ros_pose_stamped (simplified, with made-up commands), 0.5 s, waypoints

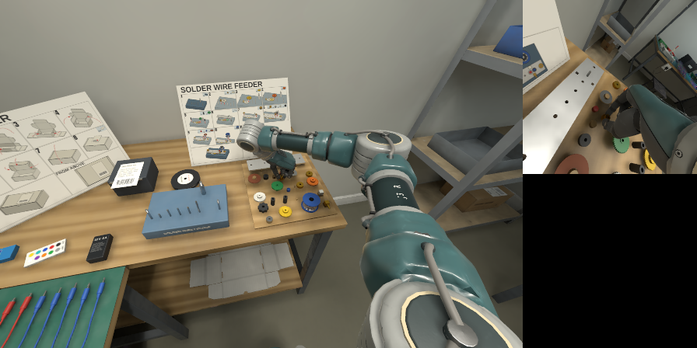R 537 -379 30, 0 0 -100, -33 -94 0, 0, tips 15 37 124, 16 58 125, 7 44 70, -10 40 61, -21 40 55. Base. Head -31 44. Camera 124 -47 550, 61 -37 -70, -52 -86 0
pose: {position: {x: 0.5366, y: -0.3789, z: 0.0295}, orientation: {x: 0.986, y: -0.169, z: 0.001, w: 0.001}}
gripper: {position: 0.0000}
thumb: {thumb_x: 0.0152, thumb_y: 0.0374, thumb_z: 0.1236}
index: {index_x: 0.0159, index_y: 0.0583, index_z: 0.1245}
middle: {middle_x: 0.0066, middle_y: 0.0440, middle_z: 0.0695}
ring: {ring_x: -0.0098, ring_y: 0.0400, ring_z: 0.0609}
little: {little_x: -0.0210, little_y: 0.0401, little_z: 0.0549}
base: {forward: 0.0000, left: 0.0000, turn_left: 0.000}
head: {pan: -0.542, tilt: 0.768}

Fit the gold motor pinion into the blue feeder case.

pose: {position: {x: 0.5423, y: -0.3029, z: 0.0692}, orientation: {x: 0.996, y: -0.090, z: 0.001, w: -0.001}}
thumb: {thumb_x: 0.0161, thumb_y: 0.0499, thumb_z: 0.1193}
index: {index_x: 0.0177, index_y: 0.0464, index_z: 0.1201}
middle: {middle_x: 0.0066, middle_y: 0.0441, middle_z: 0.0652}
ring: {ring_x: -0.0097, ring_y: 0.0409, ring_z: 0.0576}
little: {little_x: -0.0213, little_y: 0.0410, little_z: 0.0519}
base: {forward: -0.0001, left: -0.0002, turn_left: 0.000}
head: {pan: -0.541, tilt: 0.769}
